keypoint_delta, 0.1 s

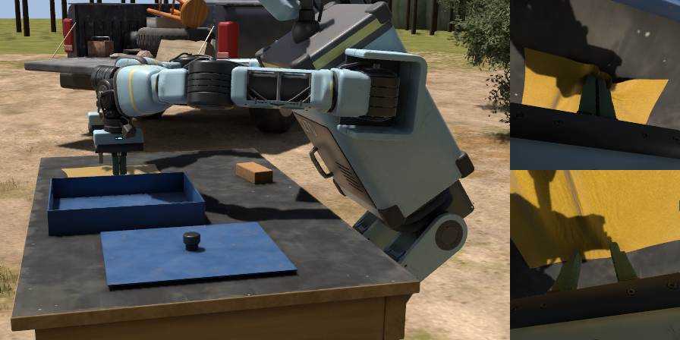R -376 397 1866, -1 100 0, -96 -1 -27, 43. L -318 409 1669, 1 100 0, -97 0 -26, 2. Base. Camera 1223, 0 22 97, 100 -1 0

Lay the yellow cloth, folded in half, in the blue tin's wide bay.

R500499499513500505485500496 L499506497503500502494500499 B500500500
